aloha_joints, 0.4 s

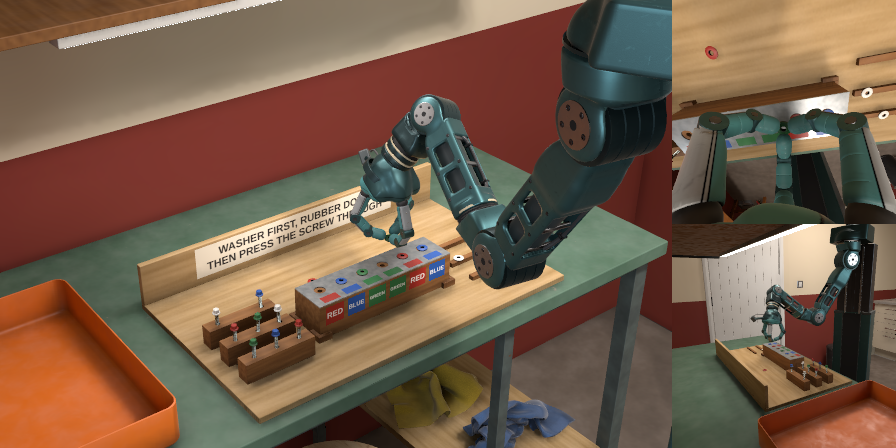R joints 37 26 103 35 -103 135, 470 -218 109, 0 -1 -100, -91 -41 0, 13, tips 0 -14 136, 12 7 136, -14 8 136. Torso joints 712. Base. Camera -156 1149 987, 41 -77 -49, -88 -47 -1
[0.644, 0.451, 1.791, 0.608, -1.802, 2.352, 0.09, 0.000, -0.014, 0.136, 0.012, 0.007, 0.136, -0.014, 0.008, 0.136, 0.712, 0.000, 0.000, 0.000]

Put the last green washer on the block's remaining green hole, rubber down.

[0.591, 0.421, 1.843, 0.615, -1.824, 2.374, 0.00, 0.000, -0.012, 0.134, 0.010, 0.005, 0.134, -0.010, 0.007, 0.134, 0.712, 0.000, 0.000, 0.000]
